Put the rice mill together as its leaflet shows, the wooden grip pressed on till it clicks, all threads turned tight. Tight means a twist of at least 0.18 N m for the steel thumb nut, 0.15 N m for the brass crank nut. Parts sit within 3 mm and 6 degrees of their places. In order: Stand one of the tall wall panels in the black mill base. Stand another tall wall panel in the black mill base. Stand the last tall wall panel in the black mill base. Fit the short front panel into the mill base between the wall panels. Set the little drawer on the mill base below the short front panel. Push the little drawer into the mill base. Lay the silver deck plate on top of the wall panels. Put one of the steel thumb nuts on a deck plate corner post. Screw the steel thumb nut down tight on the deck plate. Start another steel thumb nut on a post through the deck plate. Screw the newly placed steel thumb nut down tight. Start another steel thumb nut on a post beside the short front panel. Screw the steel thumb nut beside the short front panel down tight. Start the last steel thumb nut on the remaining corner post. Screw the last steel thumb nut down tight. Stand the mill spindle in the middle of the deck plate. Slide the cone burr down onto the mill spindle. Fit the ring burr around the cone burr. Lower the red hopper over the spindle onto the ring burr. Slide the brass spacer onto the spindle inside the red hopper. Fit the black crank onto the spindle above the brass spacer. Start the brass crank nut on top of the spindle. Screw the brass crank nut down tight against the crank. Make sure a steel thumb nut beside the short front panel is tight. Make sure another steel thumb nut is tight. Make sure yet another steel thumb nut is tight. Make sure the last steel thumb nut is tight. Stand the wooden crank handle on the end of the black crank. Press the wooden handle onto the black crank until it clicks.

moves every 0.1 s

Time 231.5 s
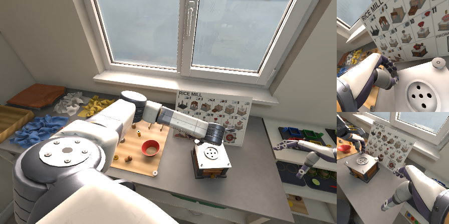C544 R619633317457590493483500599096t515488623i521606624m504606625r487607622l472604602e612598224 L539656357500600500522500402017t516468623i524436625m506437624r490460563l479461557e466587348

L500499501500561500500t502477491i498512496r500500497l501500497e452474508
L500499501500561500500t502474490i498515495m500513495l500500498
L500499501500561500500t502476491i498514496m500512496r500500497l500500498
L500499500500559499500t501477492i498513496m500511496l500499498e466475500
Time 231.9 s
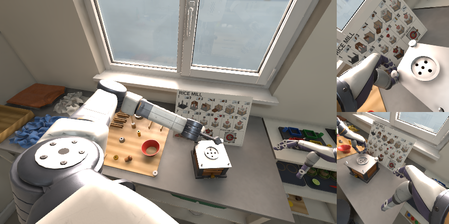C544 R619632317457590493483500599096t515488623i521606624m504606625r487607622l472604602e612598224 L539656357499600500453499412016t516468624i524437625m506437625r490460561l479461554e448577350

L500500500499557499500t501481494i498510497m499509497r500499497
L500500500499546499500t500486496i499508498m500507498
L501500500499533499500t500490497i499506498m500505498r500499498l500499499
L501500500500524500500t500493498i499504499m500504499e507480505
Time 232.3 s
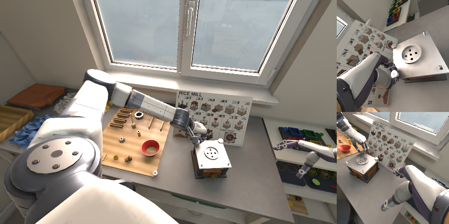C544 R619632317457590493483500599096t515488623i521606624m504606625r487607622l472604602e612598224 L538656357500600500408500461017t515469624i524437625m506437625r490459558l479460552e443568351

L501500499500522500500t500495499m500503499r500499499l500499499
L500500499500521500500t500494498r500498499
L500500500499521500500t500492498l500499500e515481505
L500500501500521500500t501493498i499503499e507494502
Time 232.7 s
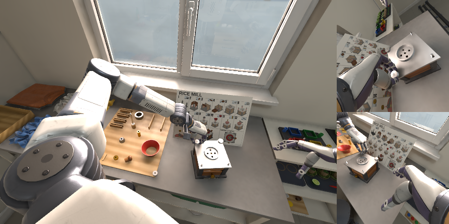C544 R619633317457590493483500599096t515488623i521606624m504606625r487607622l472604602e611598224 L538656357500600500400500493018t515470624i524437625m506437625r490457556l478459551e448560353

L500500500500521500500i499504499
L500500500500521500500t500492498e495520497
L500500500500521500500t500491498i499505499e495523496
L500500500500521500500t500490497m500504498
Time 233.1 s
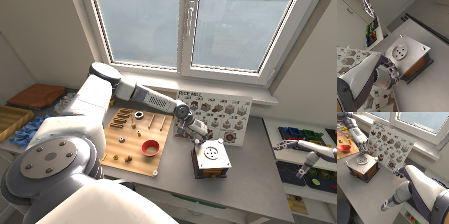C544 R619633317457590493483500599096t515488623i521606624m504606625r487607622l472604602e612598224 L539656357500600500401500516018t516470624i524436625m506437625r490457556l478458551e447565352

L500500500500524500500e502524496
L501500500500536500500i499506498
L501500500500549500500
L501500500500558500500t499490497
